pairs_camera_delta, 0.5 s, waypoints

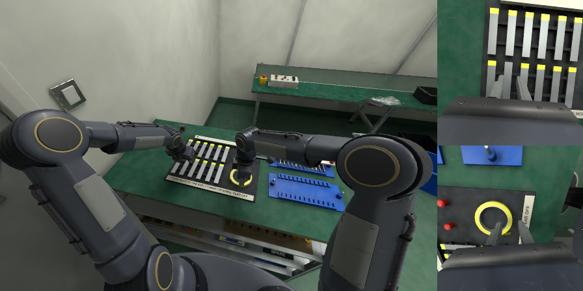R 98 139 675, 0 71 70, -12 70 -71, 35. L -152 67 761, 9 44 89, 96 19 -19, 27. Base. Camera 635, 0 -72 -70

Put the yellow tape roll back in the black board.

R: position x=+1 y=+0 z=+1 rotation rx=+0.1 ry=-0.4 rz=+0.4 | L: position x=-7 y=+5 z=-3 rotation rx=+0.1 ry=+0.4 rz=+0.7 | base forward=+0 left=+0 turn_left=+0.0
